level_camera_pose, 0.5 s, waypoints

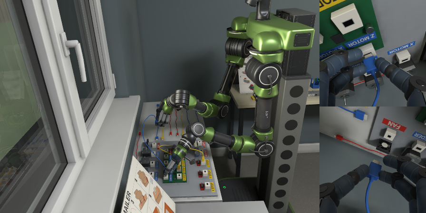R -64 713 1285, -50 86 12, 31 31 -90, 14, tips 0 -13 145, 12 23 147, -12 14 145. L -26 821 988, -52 85 -7, -37 -30 -88, 13, tips 0 12 145, 12 -23 146, -12 -15 145. Base. Camera 877, -3 44 90, 100 8 0
R484678571450586512531531410014t500500500i500500500m500500500 L493705497448585493463470412013t500500500i500500500m500500500 B500500500

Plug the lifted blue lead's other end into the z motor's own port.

R484678571450586512531531410000t500517493m500476487 L494709497448585493463470412000t500483492m500523489
